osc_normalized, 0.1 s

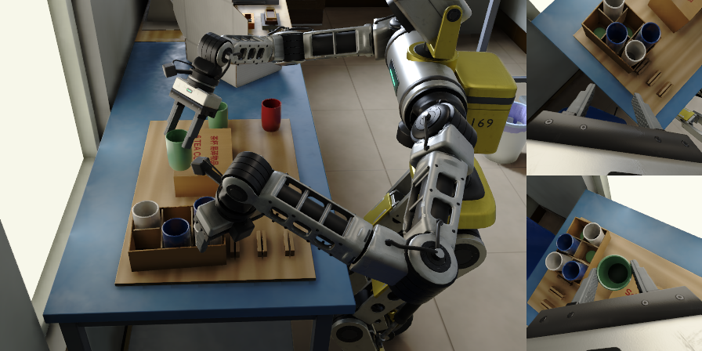R 575 69 188, 38 42 -83, 74 -67 0, 56. L 445 370 181, 26 -33 -91, -78 -62 0, 66. Base. Camera 335 1071 860, 4 -79 -61, -100 -6 1

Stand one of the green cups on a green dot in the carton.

[-0.013, 0.148, -0.003, -0.002, 0.002, 0.042, 0.05, 0.000, 0.000, 0.000, 0.000, 0.000, 0.000, -0.20, 0.000, 0.000, 0.000]
